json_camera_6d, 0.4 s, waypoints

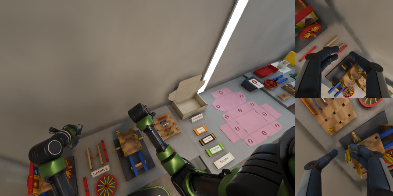R -40 152 854, -1 62 79, -6 79 -61, 29, tips 0 -23 145, 12 23 147, -12 22 146. L -364 202 698, -19 35 92, 34 -85 40, 26, tips 0 22 145, 12 -20 146, -12 -21 146. Base. Head -10 51. Camera 1793, 0 -62 -78
{"right": {"position": [-0.040, 0.152, 0.854], "rotation": [0.998, 0.051, -0.033, -0.060, 0.787, -0.614], "gripper": 0.029, "thumb": [0.000, -0.023, 0.145], "index": [0.012, 0.023, 0.147], "middle": [-0.012, 0.022, 0.146]}, "left": {"position": [-0.364, 0.202, 0.698], "rotation": [-0.919, -0.392, -0.041, 0.344, -0.850, 0.398], "gripper": 0.026, "thumb": [0.000, 0.022, 0.145], "index": [0.012, -0.020, 0.146], "middle": [-0.012, -0.021, 0.146]}, "base": [0.000, 0.000, 0.000], "head": [-0.174, 0.897]}

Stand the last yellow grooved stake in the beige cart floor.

{"right": {"position": [0.008, 0.167, 0.970], "rotation": [1.000, 0.016, -0.011, -0.019, 0.785, -0.620], "gripper": 0.029, "thumb": [0.000, -0.024, 0.145], "index": [0.012, 0.022, 0.147], "middle": [-0.012, 0.022, 0.146]}, "left": {"position": [-0.364, 0.201, 0.698], "rotation": [-0.919, -0.392, -0.042, 0.345, -0.850, 0.399], "gripper": 0.025, "thumb": [0.000, 0.022, 0.145], "index": [0.012, -0.021, 0.146], "middle": [-0.012, -0.020, 0.146]}, "base": [0.000, 0.000, 0.000], "head": [-0.174, 0.897]}
